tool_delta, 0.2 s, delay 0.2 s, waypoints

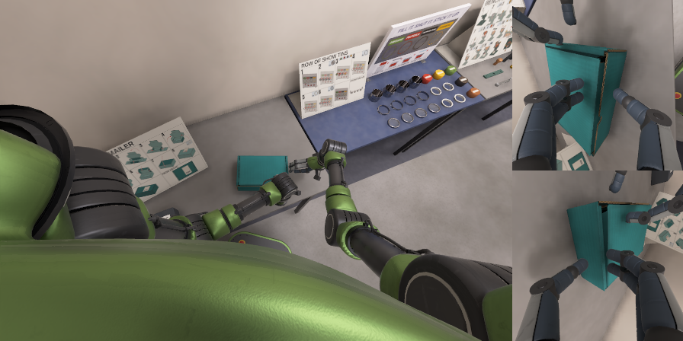R 183 920 387, -74 67 0, -67 -74 0, 27, tips 0 -23 145, 12 21 147, -12 21 147. L 97 918 307, 0 81 59, 0 59 -81, 42, tips 0 31 146, 12 -28 147, -12 -28 147. Base. Camera 1015, 0 92 38, 100 0 0

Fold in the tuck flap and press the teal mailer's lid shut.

R497498501500500500499i500500499m500499499 L499505508501500500498t500498500i500500500m500500500 B500500500
